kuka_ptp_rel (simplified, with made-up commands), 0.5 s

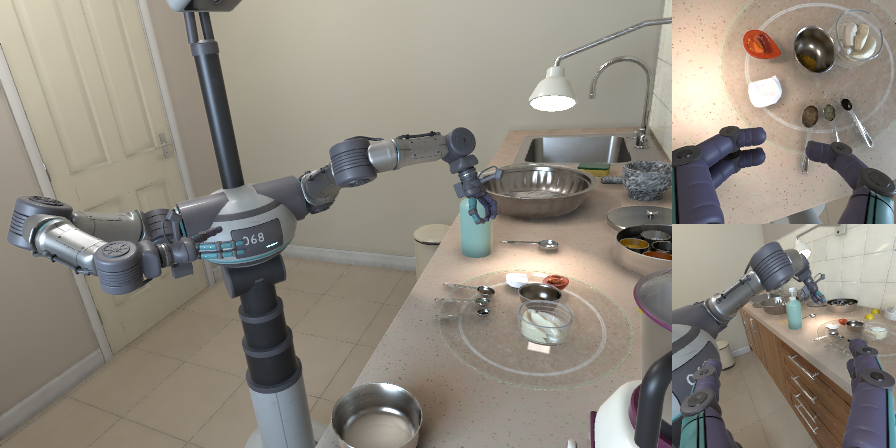R joints 143 54 35 107 28 -63 -12, 294 -95 232, -15 99 -7, 99 14 -4, 83, tips 0 -50 96, 8 49 97, -8 49 97. L joints 118 -5 -83 90 90 -81 28, 371 412 139, 47 5 -88, 35 -93 14, 24, tips 0 19 84, 8 -16 85, -8 -16 85. Torso joints 288. Camera 1018 -223 509, -85 39 -36, 45 88 -12

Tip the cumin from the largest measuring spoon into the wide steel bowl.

R: PTP_REL {A1 0.08, A2 -0.07, A3 0.05, A4 -0.06, A5 0.05, A6 -0.01, A7 0.12}
L: PTP_REL {A1 -4.93, A2 -2.20, A3 1.24, A4 -2.65, A5 -0.24, A6 3.94, A7 11.62}
L: GRIP(19.1)
L: SET_thumb({thumb_x 0.0, thumb_y 1.1, thumb_z -0.1})
L: SET_index({index_x 0.0, index_y 0.6, index_z -0.4})
L: SET_middle({middle_x 0.0, middle_y 0.6, middle_z -0.4})
